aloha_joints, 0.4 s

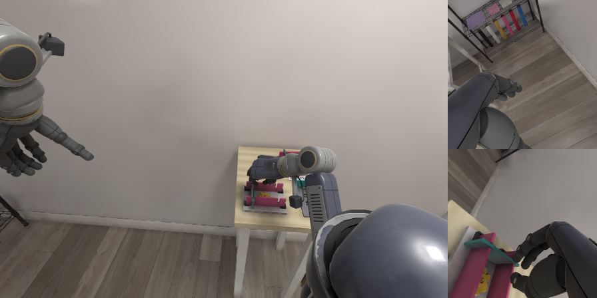R joints 81 28 -39 107 51 -89 -69, 433 -430 90, 31 -30 -90, 77 64 5, 12, tips 15 34 124, 24 61 125, 6 60 125, -10 41 60, -22 40 55. L joints 10 108 -71 70 -109 112 -72, 549 32 336, 3 -29 -96, -64 -74 20, 96, tips 15 12 123, 21 -106 124, 4 -106 125, -13 -107 122, -28 -104 102. Torso joints 554. Base. Camera 104 -50 608, 65 -45 -62, -57 -82 0
[0.173, 1.878, -1.234, 1.227, -1.897, 1.957, -1.258, 1.00, 0.015, 0.012, 0.123, 0.021, -0.106, 0.124, 0.004, -0.106, 0.125, -0.013, -0.107, 0.122, -0.028, -0.104, 0.102, 1.406, 0.484, -0.682, 1.866, 0.891, -1.555, -1.209, 0.12, 0.015, 0.034, 0.124, 0.024, 0.061, 0.125, 0.006, 0.060, 0.125, -0.010, 0.041, 0.060, -0.022, 0.040, 0.055, 0.554, 0.000, 0.000, 0.000]

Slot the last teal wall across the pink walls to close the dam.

[0.173, 1.878, -1.234, 1.226, -1.897, 1.957, -1.259, 1.00, 0.015, 0.012, 0.123, 0.021, -0.106, 0.124, 0.004, -0.106, 0.125, -0.013, -0.107, 0.122, -0.028, -0.104, 0.102, 1.422, 0.440, -0.650, 1.919, 0.696, -1.504, -1.021, 0.13, 0.015, 0.033, 0.124, 0.024, 0.060, 0.125, 0.007, 0.061, 0.125, -0.010, 0.040, 0.066, -0.021, 0.039, 0.059, 0.554, 0.000, 0.000, 0.000]
